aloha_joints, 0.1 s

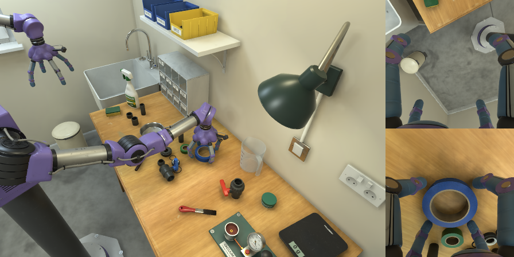R joints 58 13 35 45 -114 -125, 756 -417 24, 0 0 -100, -88 47 0, 128, tips 0 -74 179, 73 0 179, 0 73 179, -73 0 179. L joints -1 137 118 -70 81 -93, 444 405 349, 0 0 -100, 0 -100 0, 195, tips 0 110 179, 110 0 179, 0 -110 179, -110 0 179. Camera 17 -936 968, 59 48 -65, 63 -78 -1
[-0.025, 2.396, 2.055, -1.221, 1.418, -1.630, 1.00, 0.000, 0.110, 0.179, 0.110, 0.000, 0.179, 0.000, -0.110, 0.179, -0.110, 0.000, 0.179, 1.010, 0.223, 0.606, 0.777, -1.997, -2.174, 0.65, 0.000, -0.074, 0.179, 0.073, 0.000, 0.179, 0.000, 0.073, 0.179, -0.073, 0.000, 0.179]

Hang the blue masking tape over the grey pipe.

[-0.025, 2.396, 2.054, -1.221, 1.418, -1.630, 1.00, 0.000, 0.110, 0.179, 0.110, 0.000, 0.179, 0.000, -0.110, 0.179, -0.110, 0.000, 0.179, 1.006, 0.222, 0.603, 0.770, -1.983, -2.181, 0.66, 0.000, -0.074, 0.179, 0.074, 0.000, 0.179, 0.000, 0.074, 0.179, -0.073, 0.000, 0.179]
